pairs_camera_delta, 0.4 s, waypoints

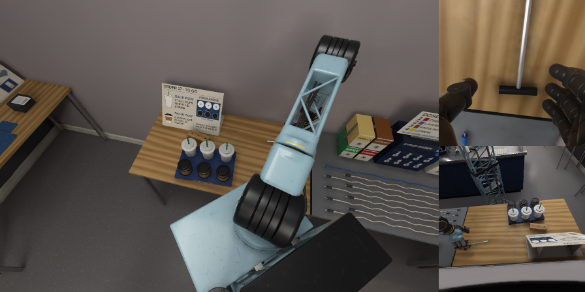R 479 -48 1303, 0 51 86, 11 -85 51, 100, tips 0 -63 176, 30 61 178, 0 60 179, -30 61 178. Base. Camera 1177, 0 -54 -84

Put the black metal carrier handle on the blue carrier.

position x=+55 y=+7 z=+36 rotation rx=-0.2 ry=+1.7 rz=+2.2 grip=+1 thumb thumb_x=+0 thumb_y=+0 thumb_z=+0 index index_x=+0 index_y=+0 index_z=+0 middle middle_x=+0 middle_y=+0 middle_z=+0 ring ring_x=+0 ring_y=+0 ring_z=+0 | base forward=+0 left=+0 turn_left=+0.0
